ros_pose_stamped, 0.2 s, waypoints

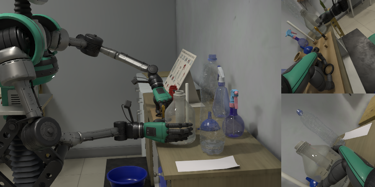R 565 -74 932, 87 50 0, 50 -87 1, 96, tips 15 -14 122, 21 109 122, 4 109 123, -12 109 121, -28 106 101. L 533 250 868, 5 1 -100, -26 97 0, 20, tips 17 -23 106, 17 -71 107, 6 -43 66, -9 -40 59, -21 -40 54. Base. Camera 363 -1371 1331, 5 98 -21, 100 -6 -5
right_pose: {position: {x: 0.5652, y: -0.0740, z: 0.9322}, orientation: {x: -0.684, y: -0.186, z: -0.683, w: 0.177}}
right_gripper: {position: 0.0960}
right_thumb: {thumb_x: 0.0150, thumb_y: -0.0144, thumb_z: 0.1216}
right_index: {index_x: 0.0214, index_y: 0.1093, index_z: 0.1215}
right_middle: {middle_x: 0.0043, middle_y: 0.1093, middle_z: 0.1227}
right_ring: {ring_x: -0.0121, ring_y: 0.1086, ring_z: 0.1207}
right_little: {little_x: -0.0278, little_y: 0.1059, little_z: 0.1012}
left_pose: {position: {x: 0.5327, y: 0.2499, z: 0.8682}, orientation: {x: -0.130, y: 0.991, z: 0.003, w: 0.026}}
left_gripper: {position: 0.0195}
left_thumb: {thumb_x: 0.0166, thumb_y: -0.0229, thumb_z: 0.1063}
left_index: {index_x: 0.0168, index_y: -0.0715, index_z: 0.1068}
left_middle: {middle_x: 0.0064, middle_y: -0.0433, middle_z: 0.0662}
left_ring: {ring_x: -0.0094, ring_y: -0.0397, ring_z: 0.0592}
left_little: {little_x: -0.0211, little_y: -0.0396, little_z: 0.0536}
base: {forward: 0.0000, left: 0.0000, turn_left: 0.000}

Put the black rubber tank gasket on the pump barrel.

right_pose: {position: {x: 0.5654, y: -0.0737, z: 0.9326}, orientation: {x: -0.683, y: -0.184, z: -0.684, w: 0.179}}
right_gripper: {position: 0.0936}
right_thumb: {thumb_x: 0.0133, thumb_y: -0.0045, thumb_z: 0.1237}
right_index: {index_x: 0.0204, index_y: 0.1009, index_z: 0.1241}
right_middle: {middle_x: 0.0046, middle_y: 0.1075, middle_z: 0.1224}
right_ring: {ring_x: -0.0114, ring_y: 0.1052, ring_z: 0.1215}
right_little: {little_x: -0.0275, little_y: 0.1041, little_z: 0.1022}
left_pose: {position: {x: 0.5328, y: 0.2500, z: 0.8759}, orientation: {x: -0.130, y: 0.991, z: 0.002, w: 0.027}}
left_gripper: {position: 0.0191}
left_thumb: {thumb_x: 0.0166, thumb_y: -0.0218, thumb_z: 0.1063}
left_index: {index_x: 0.0168, index_y: -0.0715, index_z: 0.1078}
left_middle: {middle_x: 0.0064, middle_y: -0.0443, middle_z: 0.0662}
left_ring: {ring_x: -0.0104, ring_y: -0.0417, ring_z: 0.0592}
left_little: {little_x: -0.0209, little_y: -0.0403, little_z: 0.0529}
